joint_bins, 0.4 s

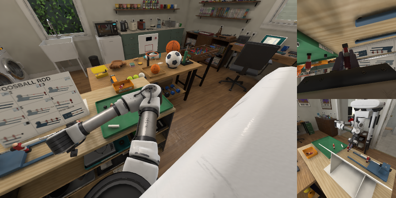R joints 50 94 -95 141 -139 91 -80, 694 82 68, 73 -9 -67, 12 99 0, 19. Torso joints 618. Base. Camera 237 -49 555, 59 -43 -68, -59 -81 0

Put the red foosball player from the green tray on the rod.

113 125 129 122 128 136 133 83 128 128 128 128
